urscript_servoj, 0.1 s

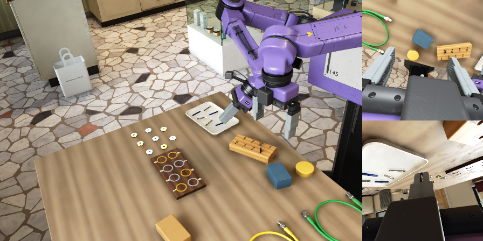R joints 122 47 54 131 27 100 92, 494 -216 63, 59 -33 -74, 57 82 10, 2. L joints 140 1 36 62 9 -103 63, 568 68 236, 0 0 -100, 0 -100 0, 94. Torso joints 623. Camera 1116 541 778, -41 -70 -59, -81 57 -10
servoj([2.1260, 0.8225, 0.9460, 2.2805, 0.4777, 1.7396, 1.6101]) # right
rq_move(249) # right
servoj([2.4470, 0.0093, 0.6296, 1.0745, 0.1640, -1.7922, 1.1001]) # left
rq_move(0) # left
set_torso([0.623])

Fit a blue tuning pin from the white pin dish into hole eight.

servoj([2.0707, 0.8455, 1.0962, 2.1547, 0.7521, 1.6903, 1.5505]) # right
rq_move(255) # right
